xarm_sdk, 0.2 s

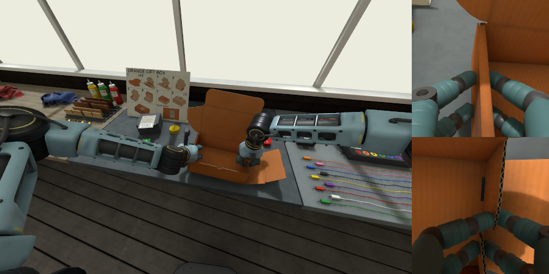R 511 -126 55, 17 -1 -99, -2 -100 1, 0, tips 19 7 122, 19 19 129, -19 8 128, -19 -6 127. L 534 102 79, 76 -13 -64, -14 -99 4, 6, tips 18 11 132, 19 -11 132, -19 -12 128, -19 9 127. Base. Head 6 43. Camera 136 9 535, 73 7 -68, 10 -99 0
right.set_servo_cartesian([510.6, -125.5, 55.4, 179.3, -9.7, -0.8])
right.set_gripper_position(0)
right.move_thumb(18.7, 6.8, 121.8)
right.move_index(18.6, 19.3, 129.0)
right.move_middle(-18.6, 7.8, 128.3)
right.move_ring(-18.6, -6.2, 127.3)
left.set_servo_cartesian([534.0, 101.8, 78.7, 176.0, -50.1, -4.8])
left.set_gripper_position(44)
left.move_thumb(18.4, 11.3, 132.3)
left.move_index(18.6, -10.7, 132.0)
left.move_middle(-18.6, -12.5, 127.5)
left.move_ring(-18.6, 8.8, 126.6)
base.move(0.0, 0.0, 0.0)
head.move(5.7, 42.9)

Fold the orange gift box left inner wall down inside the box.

right.set_servo_cartesian([510.5, -125.7, 54.7, 179.5, -9.7, -0.8])
right.move_thumb(18.5, 19.6, 111.4)
right.move_index(18.6, 0.0, 121.7)
right.move_middle(-18.6, -4.8, 121.9)
right.move_ring(-18.6, 5.3, 121.6)
left.set_servo_cartesian([534.1, 101.0, 69.5, 176.2, -49.8, -4.4])
left.set_gripper_position(0)
left.move_thumb(18.4, 4.5, 130.0)
left.move_index(18.6, -8.5, 131.4)
left.move_middle(-18.6, 3.3, 119.0)
left.move_ring(-18.6, 1.8, 122.8)
